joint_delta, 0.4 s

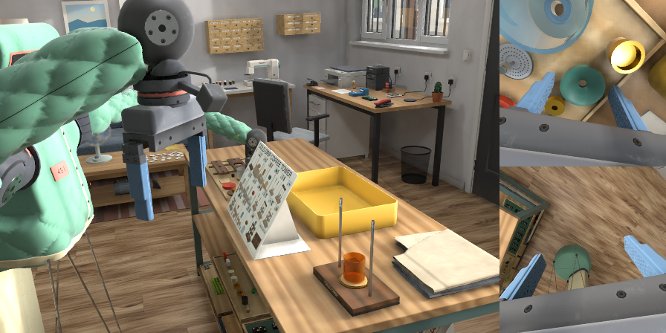R joints 148 81 -120 100 -76 116 -134, 587 -652 521, 0 0 -100, -43 -90 0, 110. L joints 92 78 -111 98 -93 70 -119, 679 633 28, 1 0 -100, 64 -77 0, 75. Torso joints 648. Base. Camera 707 -1216 742, -3 95 -32, 100 2 -5

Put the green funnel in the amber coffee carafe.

L499499500500500500500472 B500500500
